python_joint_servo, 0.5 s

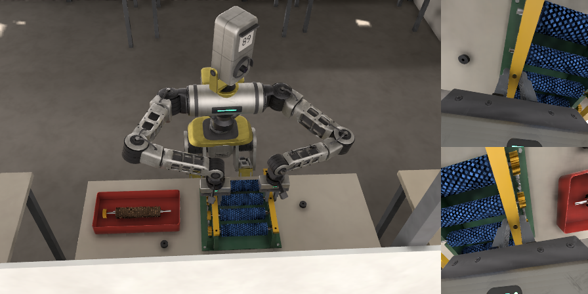R joints 99 27 -106 112 -87 76 -95, 374 -66 930, 0 0 -100, -3 -100 0, 21. L joints 78 46 -82 119 82 -93 70, 372 156 930, 0 0 -100, -4 -100 0, 21. Torso joints 416. Base. Camera 1327 -186 2346, -65 9 -75, 10 99 3
right.servo_j([1.734, 0.478, -1.853, 1.956, -1.511, 1.324, -1.661])
right.gripper.move(0.021)
left.servo_j([1.364, 0.810, -1.439, 2.083, 1.438, -1.622, 1.225])
left.gripper.move(0.021)
torso.move(0.416)
base.move(0.000, 0.000, 0.000)

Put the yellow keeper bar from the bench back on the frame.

right.servo_j([1.682, 0.468, -1.888, 1.944, -1.571, 1.285, -1.652])
right.gripper.move(0.000)
left.servo_j([1.311, 0.806, -1.470, 2.070, 1.372, -1.578, 1.219])
left.gripper.move(0.000)
